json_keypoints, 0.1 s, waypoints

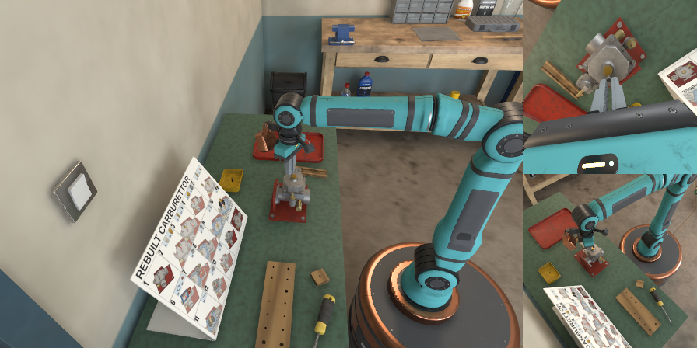R 611 71 159, -2 0 -100, 24 97 0, 8. Camera 338 846 871, 33 -67 -66, -91 -41 -4
{"arm": {"points": [613.1, 70.2, 278.7, 607.5, 57.1, 158.7, 614.3, 84.4, 158.7]}}

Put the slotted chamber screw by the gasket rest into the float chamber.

{"arm": {"points": [635.5, 65.1, 275.6, 610.5, 57.3, 157.7, 617.1, 83.7, 157.7]}}
